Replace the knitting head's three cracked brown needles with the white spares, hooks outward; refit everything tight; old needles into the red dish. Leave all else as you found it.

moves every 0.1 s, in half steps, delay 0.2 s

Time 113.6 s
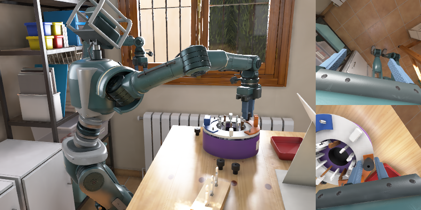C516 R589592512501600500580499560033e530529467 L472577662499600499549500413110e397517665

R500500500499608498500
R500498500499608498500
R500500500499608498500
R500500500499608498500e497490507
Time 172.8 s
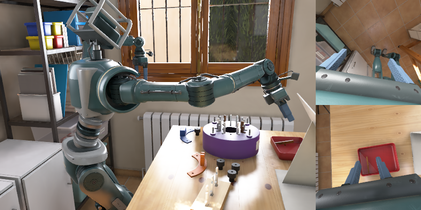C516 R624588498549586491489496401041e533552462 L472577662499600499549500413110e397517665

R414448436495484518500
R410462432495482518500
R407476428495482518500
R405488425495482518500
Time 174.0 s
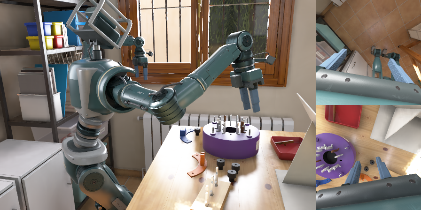C516 R576568460523597495527489404041e506556434 L472577662499600499549500413110e397517665

R457512461499490510500
R433524438499486513500
R419532421500482514500e401482463 Le500500500
R418538419501480516500e391460470
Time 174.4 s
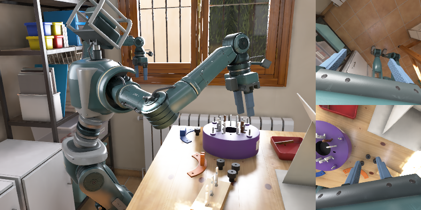C516 R567570453518598496534490406041e500558430 L472577663499600499549500413110e397517665

R424544425501480516500e396450481
R432550430502480515500e412450492
R445554440501484513500e426454499
R459554455501490509500e452472502
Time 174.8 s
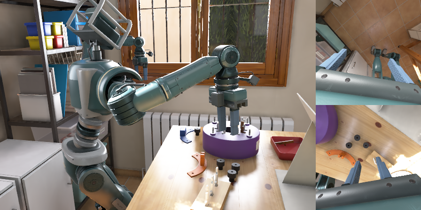C516 R550579436507600498547495412041e477551424 L472577662499600499549500413110e397517665

R476544473
R490530488
R497516495
R499506498
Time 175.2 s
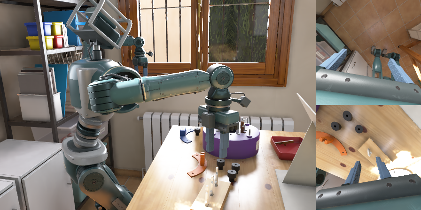C516 R541590426500600499555499416041e466545424 L472577662499600499549500413110e397517665

hold
hold
R506510501500470500500
R509520504501438502500
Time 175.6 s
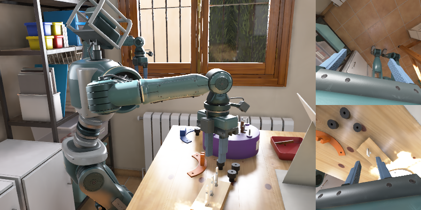C516 R540593425500600499555499416041e465545424 L472577662499600499549500413110e397517665

R509526504501428502500
R508526502500434500476e503514498
R506522501500458500500
R501520502
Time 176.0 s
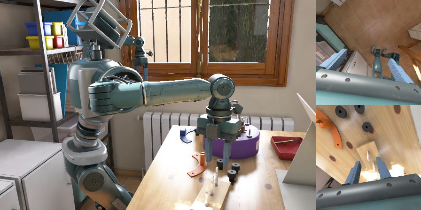C516 R542597425500600499585499447041e466546424 L472577662499600499549500413110e397517665

R500526500
R499534498
R499530498
R500518500500500500484
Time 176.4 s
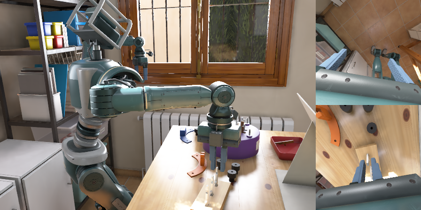C516 R543603426500600499591499458017e467547423 L472577662499600499549500413110e397517665

hold
hold
hold
R500498500
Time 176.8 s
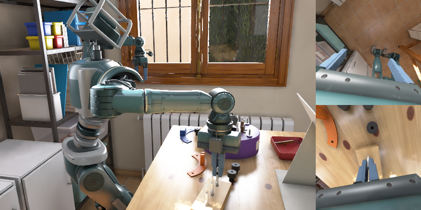C516 R543606426501600499591499458005e467548423 L472577662499600499549500413110e397517665

R500486500
R499470503
R504450510
R509438525500498500500e512502500
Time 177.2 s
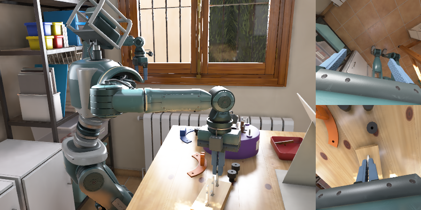C516 R543605426500600499591499458005e467547423 L472577662499600499549500413110e397517665

R520436554500494500500
R531440580500492500500
R537446592500492500500e560482509
R539450596500490500500e563470514
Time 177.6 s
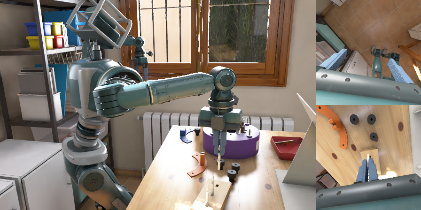C516 R546590434501600499592499460005e470547424 L472577662499600500549500413110e397517665

R540454600500490500500e569468520
R538458601500492500500e572474523
R535466594502492499500e574498524
R535470585502492499500
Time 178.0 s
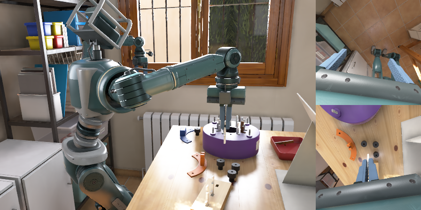C516 R553581453501600499594499466005e484542426 L472577662499600500549500413110e397517665

R528476567502494499500e590566530
R517486541e552534522
R509494525500498500500e520490513
R507494522e505468508
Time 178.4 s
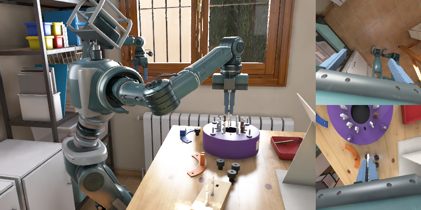C516 R560574472501600500596499471005e503549432 L472577662499600500549500413110e397517665

R509494522
R511494524502498499500
R509494522502496499500
R508496521
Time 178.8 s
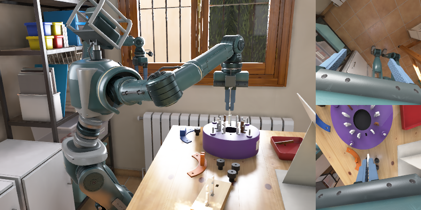C516 R562573477500600499596499472005e505543435 L472577662499600499549500413110e397517665

R507496519500498500500e501462513
R507496519500498500500e500460514
R508496523e503464517
R513500539500498500500e513460527
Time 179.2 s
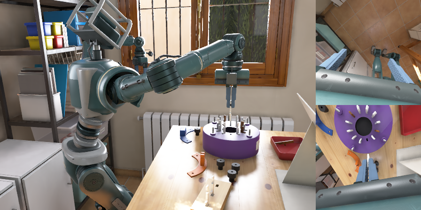C516 R563571481500600499596499474005e505535437 L472577662499600500549500413110e397517665

R520510554500496500500
R515534543
R506558517502498499500
R503560501
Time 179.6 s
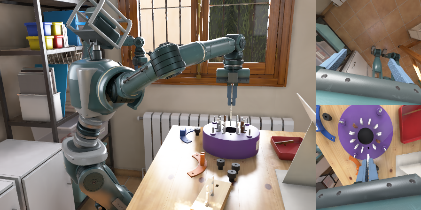C516 R567573490500600499597499475005e508526443 L472577663499600499549500413110e397517665

R502546499
R500526500
R500510500
hold
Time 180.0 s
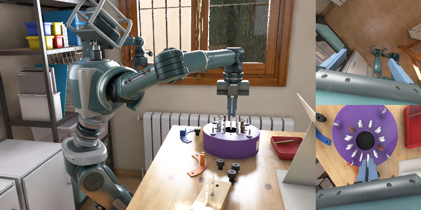C516 R567584491501600500597499476005e510529443 L472577662499600500549500413110e397517665

R500502500
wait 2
R499500498
R498502497
R498506494
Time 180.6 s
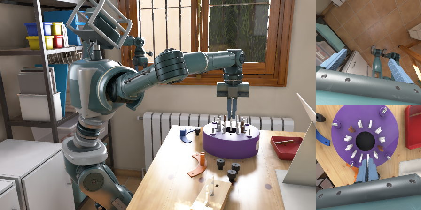C516 R567585491501600500597499476005e510530443 L472577662499600499549500413110e397517665

R498508494
R498508497
R499508498
R500510500
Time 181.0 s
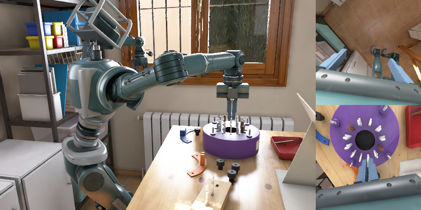C516 R567586490501600500597499476005e509531442 L472577662499600499549500413110e397517665

R500512500
R500512500
R500510500
R500510500
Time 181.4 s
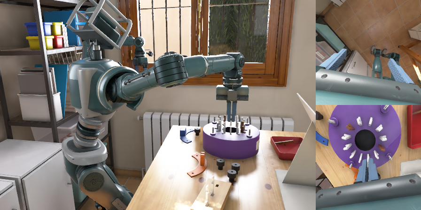C516 R567588490501600500597499476005e510532442 L472577662499600499549500413110e397517665

R500510500
R500510500
R500510500
R500510500
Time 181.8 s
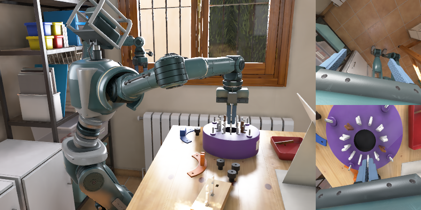C516 R567591490501600500597499476005e510533441 L472577662499600499549500413110e397517665

R500510500
R500510500
R500510500
R500510500
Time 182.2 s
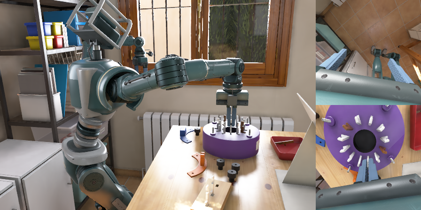C516 R567593490501600500597499476005e510534441 L472577662499600499549500413110e397517665

R500510500
R500510500
R500510500
R500510500
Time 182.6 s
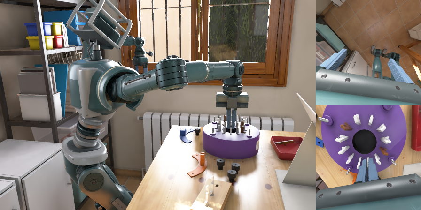C516 R567595490501600500597499476005e510534441 L472577662499600499549500413110e397517665

R500514500
R502502499
hold
R500502500
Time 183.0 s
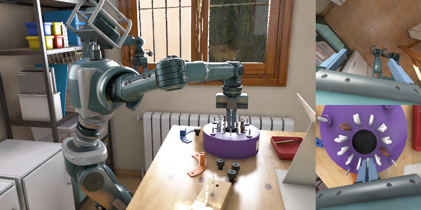C516 R567596490501600499597499476005e510535441 L471577663500600499549500413110e397517665

hold
hold
hold
R500502500500500500510
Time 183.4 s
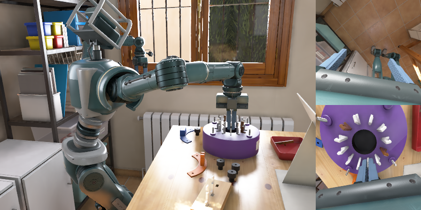C516 R567596490501600500597499476005e510535441 L472577662499600499549500413110e397517665

R500502500500500500508
hold
hold
R500496500
R500480500
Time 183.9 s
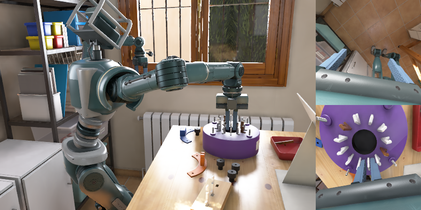C516 R567596490501600499597499476013e510535441 L472577662499600499549500413110e397517665

R501462502500498500500
R504452502500484500500
R509450504500466500500
R520462506501442502500
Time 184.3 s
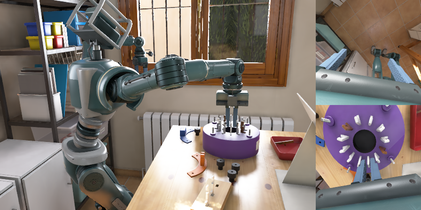C516 R567593490501600500597499476013e510533441 L472577662499600500549500413110e397517665

R530480510499418503500
R536496513499408503500
R539504513501408502500
R531512509503424501500
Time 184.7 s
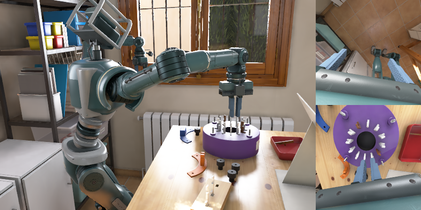C516 R571584491501600500598499519013e512528445 L472577662499600500549500413110e397517665

R520516506501444502500
R511512502500470500500
R504504502
hold
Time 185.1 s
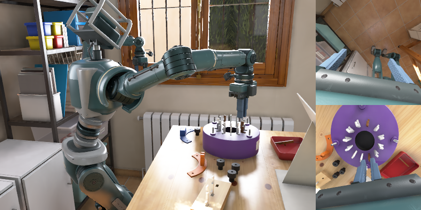C516 R577585493501600501576499565013e517528450 L472577662499600500549500413110e397517665

R500500500500500500500
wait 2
R501510497
R500522493
R500534493
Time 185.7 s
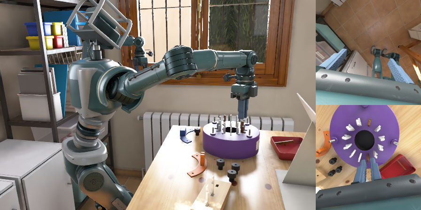C516 R578586493501600500570499572013e517528450 L472577662499600499549500413110e397517665

R501538497
R498532501
R498520501500500500488
R500508500
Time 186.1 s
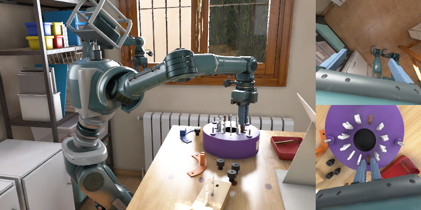C516 R578593492501600500570499572013e517530449 L472577662499600499549500413110e397517665

hold
hold
R500498500
R500486500
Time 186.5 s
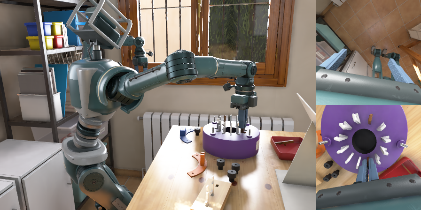C516 R578595493501600500570499572005e518531449 L472577662499600499549500413110e397517665

R500470500
R500446500
R500428500
R500420500e494480506
